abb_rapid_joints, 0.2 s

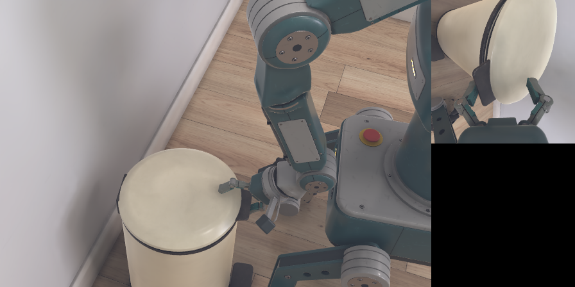R joints -22 108 94 15 -67 -83, 379 91 375, 71 2 -70, 70 3 71, 70. Camera 320 786 1390, 9 -63 -77, -98 -20 4
MoveAbsJ [-21.7,108.0,94.3,15.3,-66.8,-82.5], vmax, fine, tool0;
g_MoveTo 70.0;

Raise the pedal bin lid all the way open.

MoveAbsJ [-21.0,103.1,100.6,13.9,-68.7,-82.1], vmax, fine, tool0;
g_MoveTo 69.8;
